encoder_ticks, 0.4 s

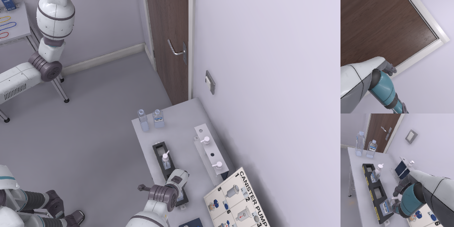R joints 73 88 -81 115 69 -39 17, 562 -475 146, 1 -3 -100, 96 29 0, 19, tips 21 38 153, 33 78 155, 9 78 154. L joints 76 13 -11 95 46 -66 86, 821 49 769, 30 -96 0, -96 -29 -2, 119, tips 21 14 152, 30 -130 154, 6 -130 154. Torso joints 556. Camera 312 -803 1458, 31 41 -86, 75 -66 -5
2877,3049,1132,3352,2834,1604,2246,19,21,38,153,33,78,155,9,78,154,2916,2191,1924,3129,2572,1300,3030,119,21,14,152,30,-130,154,6,-130,154,556

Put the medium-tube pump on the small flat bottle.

2857,3020,1150,3420,2551,1408,2763,5,23,48,151,33,74,153,9,72,152,2916,2191,1924,3128,2571,1300,3030,119,21,13,152,30,-130,154,6,-130,154,556
